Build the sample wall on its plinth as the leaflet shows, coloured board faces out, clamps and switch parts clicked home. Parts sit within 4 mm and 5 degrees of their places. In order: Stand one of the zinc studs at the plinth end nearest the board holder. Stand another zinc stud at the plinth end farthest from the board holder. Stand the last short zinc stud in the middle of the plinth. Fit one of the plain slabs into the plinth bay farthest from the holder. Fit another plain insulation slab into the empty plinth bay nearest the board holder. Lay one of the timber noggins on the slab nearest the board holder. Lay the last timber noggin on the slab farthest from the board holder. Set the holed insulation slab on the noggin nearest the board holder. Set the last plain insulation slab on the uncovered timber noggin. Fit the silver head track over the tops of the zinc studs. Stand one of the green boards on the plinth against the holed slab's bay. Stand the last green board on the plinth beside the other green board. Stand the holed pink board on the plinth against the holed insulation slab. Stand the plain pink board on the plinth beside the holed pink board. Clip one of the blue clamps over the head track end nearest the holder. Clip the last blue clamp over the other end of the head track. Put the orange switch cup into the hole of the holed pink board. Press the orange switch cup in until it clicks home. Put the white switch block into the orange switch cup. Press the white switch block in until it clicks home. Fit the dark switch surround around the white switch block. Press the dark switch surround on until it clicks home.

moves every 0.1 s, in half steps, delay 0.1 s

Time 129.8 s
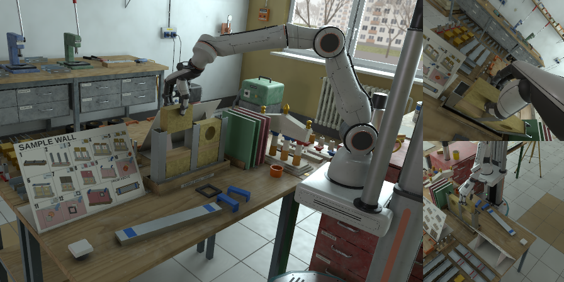C521 R473608600502600502429500571041t521534677i534597678m508597678r486561579l469559572e600525563

R509550504
R507560503
R504564501
R502556500
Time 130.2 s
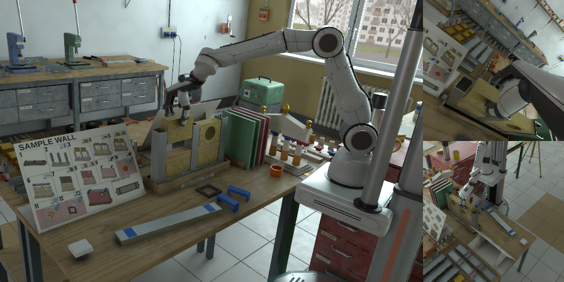C521 R474620601501600500429501571041t521534677i534597678m508597678r486561579l469559572e599526564

R504544499
R504534499
R504524501
hold
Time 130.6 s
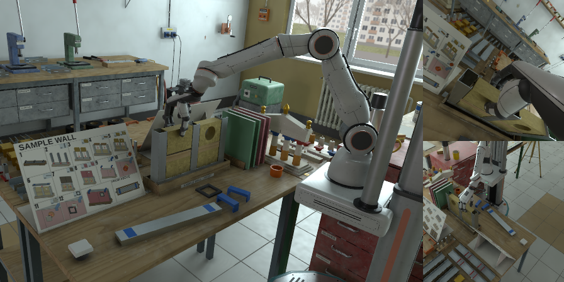C521 R474630601501600500429500571041t521534677i534597678m508597678r486561579l469559572e596528564

R504500501
hold
hold
hold
R502500500t500508499i500496499m500496499
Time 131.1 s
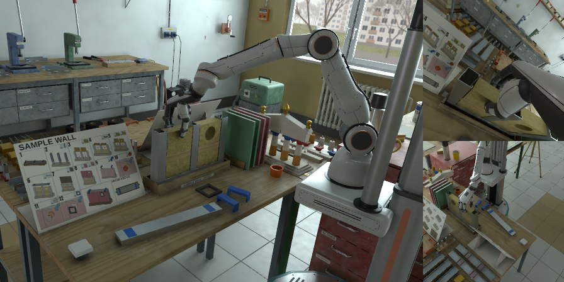C521 R474631601501600500429500571041t521534677i534597678m508597678r486561579l469559572e596528564

Rt501500500i500499500m500499500
Rt500499500i500501500m500501500
Rt500499500i500502500m500502500
Rt500499500i500503500m500503500
Rt500498500i500503500m500503500
Rt500492500i500508500m500509500r500500504l501498503
Rt500492500i500509500m500509500r500498505l501496505
